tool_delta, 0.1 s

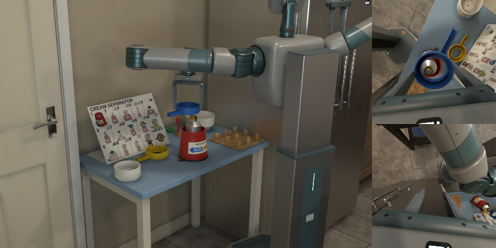R 743 265 2258, 0 100 0, -86 0 -51, 60. L 11 624 2137, -1 100 0, -99 -1 14, 119. Base. Camera 883, 0 32 95, 100 0 0

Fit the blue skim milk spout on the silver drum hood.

R500499500500500500500 L477475518501500503494 B500500500
